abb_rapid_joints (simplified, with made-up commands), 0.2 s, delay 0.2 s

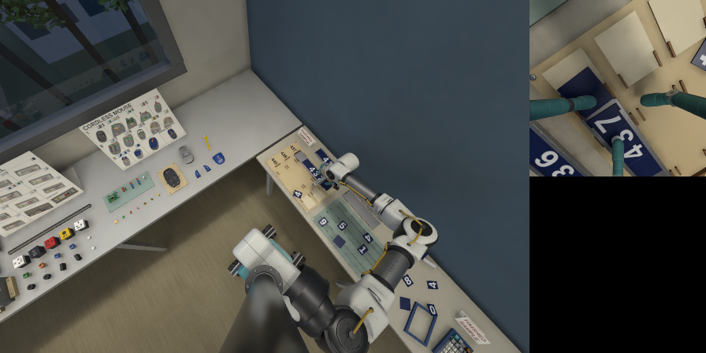R joints 78 13 -109 89 83 -59 -29, 530 98 17, -5 19 -98, -29 94 19, 64, tips 0 -37 191, 34 19 192, -34 20 191. Torso joints 453. Base. Camera 21 35 1144, 26 25 -93, 69 -72 0
MoveAbsJ [78.3,13.2,-109.0,89.4,83.2,-58.7,-29.3], v10, fine, tool0;
g_MoveTo 63.9;
Set_thumb [0.0,-36.9,191.0];
Set_index [33.8,19.3,191.9];
Set_middle [-33.7,19.9,191.5];
Set_torso [453.2];
Set_base [0.0,0.0,0.0];

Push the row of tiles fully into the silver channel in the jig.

MoveAbsJ [77.9,11.6,-108.6,87.2,83.8,-58.9,-30.1], v50, fine, tool0;
g_MoveTo 67.1;
Set_thumb [0.0,-41.2,192.1];
Set_index [33.7,19.2,192.0];
Set_middle [-33.9,19.9,191.5];
